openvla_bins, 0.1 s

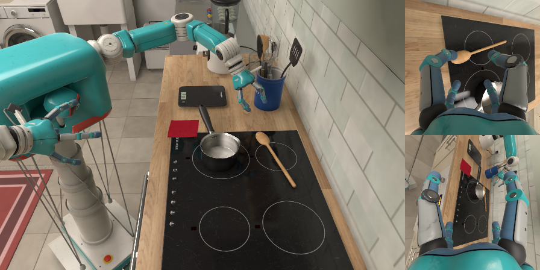R -311 -5 752, 46 -11 88, 89 6 -46, 126, tips 0 -73 123, 72 0 123, 0 72 123, -72 0 123. L 193 -117 1128, 49 85 21, 55 -11 -82, 75, tips 0 44 123, 43 0 123, 0 -44 123, -43 0 123. Camera 801, -1 -76 -65

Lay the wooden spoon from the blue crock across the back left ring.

128 128 128 128 128 128 255 128 128 128 128 128 128 128 128 128 128 128 128 123 121 120 128 128 128 151 128 128 128 128 128 128 128 129 128 128 128 128
